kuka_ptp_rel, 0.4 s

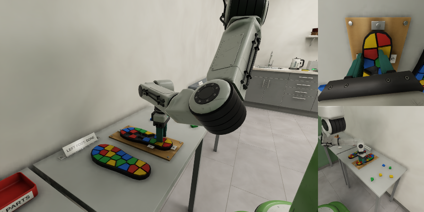R joints -90 55 119 121 -46 -88 -45, 583 44 39, 0 0 -100, -5 100 0, 41. Torso joints 530. Base. Camera 361 640 414, 35 -88 -33, -92 -38 3

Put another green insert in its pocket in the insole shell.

PTP_REL {A1 2.41, A2 -1.49, A3 -0.20, A4 4.98, A5 0.94, A6 -4.65, A7 -4.47}
GRIP(44.6)
